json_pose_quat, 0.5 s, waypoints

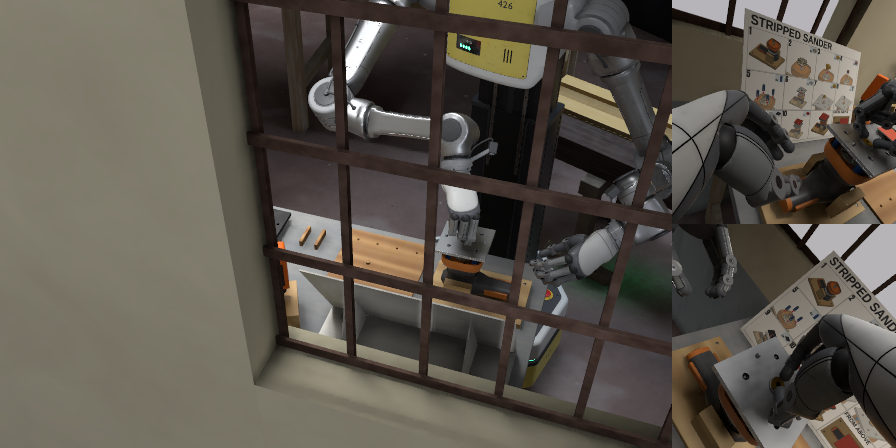R 537 180 160, 7 1 -100, 77 64 6, 1, tips 18 39 123, 19 64 124, 7 47 72, -11 45 65. L 494 344 147, 7 -82 -57, -100 -8 0, 27, tips 15 -29 134, 24 -72 136, 6 -72 135, -11 -73 131. Base. Camera 1701 728 1358, -59 -45 -67, -58 81 -4
{"right": {"position": [0.537, 0.180, 0.160], "rotation": [0.031, 0.425, 0.904, 0.018], "gripper": 0.001, "thumb": [0.018, 0.039, 0.123], "index": [0.019, 0.064, 0.124], "middle": [0.007, 0.047, 0.072], "ring": [-0.011, 0.045, 0.065]}, "left": {"position": [0.494, 0.344, 0.147], "rotation": [0.314, 0.651, -0.601, 0.341], "gripper": 0.027, "thumb": [0.015, -0.029, 0.134], "index": [0.024, -0.072, 0.136], "middle": [0.006, -0.072, 0.135], "ring": [-0.011, -0.073, 0.131]}, "base": [0.000, 0.000, 0.000]}

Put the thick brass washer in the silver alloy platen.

{"right": {"gripper": 0.004, "thumb": [0.018, 0.037, 0.123], "index": [0.019, 0.066, 0.124]}, "left": {"position": [0.495, 0.344, 0.147], "index": [0.024, -0.073, 0.135]}}
